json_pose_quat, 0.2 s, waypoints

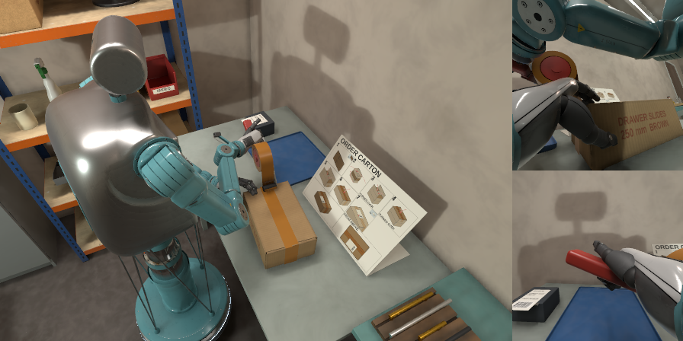R 525 62 968, 61 55 -57, 79 -43 44, 0, tips 65 96 79, 22 40 77, 5 42 69. L 336 -119 862, 11 -93 -36, -58 23 -78, 75, tips 15 -2 124, 22 -91 125, 4 -93 125. Base. Camera -110 -788 1795, 43 58 -70, 79 -61 -2
{"right": {"position": [0.525, 0.062, 0.968], "rotation": [0.040, -0.707, -0.532, -0.464], "gripper": 0.000, "thumb": [0.065, 0.096, 0.079], "index": [0.022, 0.040, 0.077], "middle": [0.005, 0.042, 0.069]}, "left": {"position": [0.336, -0.119, 0.862], "rotation": [0.133, 0.283, -0.773, 0.552], "gripper": 0.075, "thumb": [0.015, -0.002, 0.124], "index": [0.022, -0.091, 0.125], "middle": [0.004, -0.093, 0.125]}, "base": [0.000, 0.000, 0.000]}

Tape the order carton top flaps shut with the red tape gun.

{"right": {"position": [0.535, 0.084, 0.951], "rotation": [0.027, -0.712, -0.546, -0.440], "thumb": [0.064, 0.095, 0.079], "index": [0.022, 0.041, 0.069], "middle": [0.005, 0.044, 0.062]}, "left": {"position": [0.336, -0.119, 0.857], "rotation": [0.138, 0.289, -0.776, 0.544], "gripper": 0.060, "index": [0.022, -0.092, 0.125], "middle": [0.002, -0.082, 0.125]}}
